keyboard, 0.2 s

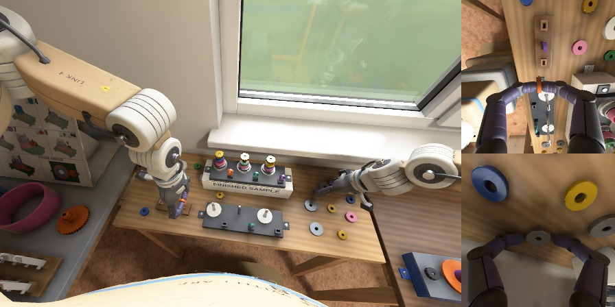R 323 582 302, -18 91 36, -89 0 -46, 46, tips 0 -31 130, 0 31 130. L -134 496 206, 0 100 0, 17 0 99, 3, tips 0 12 130, 0 -8 131. Base. Camera 584, 0 79 61, 100 0 0

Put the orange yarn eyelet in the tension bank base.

L> d42 r3 s14 x3 thumb 0 -1 -1 index 0 3 -2
